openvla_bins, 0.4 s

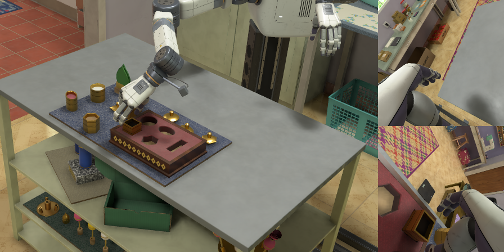R -192 -32 1815, -38 60 70, -64 38 -67, 61, tips 15 8 124, 24 84 125, 6 85 126, -10 41 58, -22 41 52. L 438 -275 1933, -7 83 55, -17 -55 82, 96, tips 15 12 123, 21 -106 124, 4 -106 125, -13 -107 122, -28 -104 102. Base. Camera 1087, 7 -83 -55

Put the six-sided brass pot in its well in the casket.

67 109 146 93 162 111 173 128 129 128 128 128 128 128 127 128 128 128 130 128 127 131 128 128 128 128 128 128 255 128 128 128 128 128 128 128 128 128 128 128 128 128 128 128 128 128 128
